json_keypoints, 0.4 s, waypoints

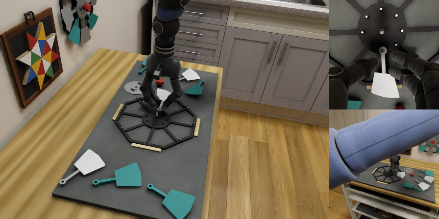R 490 -662 57, -1 -1 -100, 76 -65 0, 21, tips 0 -22 177, 15 23 179, -15 20 178. Base. Camera 804 35 609, -34 -72 -61, -92 38 7
{"arm": {"points": [491.0, -660.5, 177.1, 474.5, -648.4, 57.1, 505.6, -674.7, 57.1], "thumb": [0.0, -21.8, 176.9], "index": [15.2, 23.3, 178.7], "middle": [-15.2, 19.7, 178.1]}, "base": [0.0, 0.0, 0.000]}

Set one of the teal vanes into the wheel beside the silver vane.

{"arm": {"points": [490.2, -671.9, 206.8, 474.2, -660.2, 86.8, 504.0, -685.6, 86.8], "thumb": [0.0, -22.4, 176.9], "index": [15.2, 20.9, 178.6], "middle": [-15.2, 19.4, 178.0]}, "base": [0.0, 0.2, 0.000]}
